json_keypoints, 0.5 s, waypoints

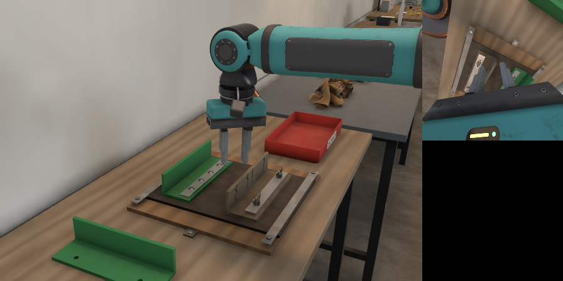R 565 5 1016, 0 1 -100, 70 71 0, 32. Camera 149 714 1402, 51 -76 -39, -83 -56 1
{"arm": {"points": [564.7, 4.3, 1135.7, 546.2, -13.3, 1015.6, 582.9, 23.9, 1015.8]}}

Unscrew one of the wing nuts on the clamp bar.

{"arm": {"points": [543.9, -63.3, 1050.7, 518.0, -65.5, 930.7, 570.0, -59.9, 930.8]}}
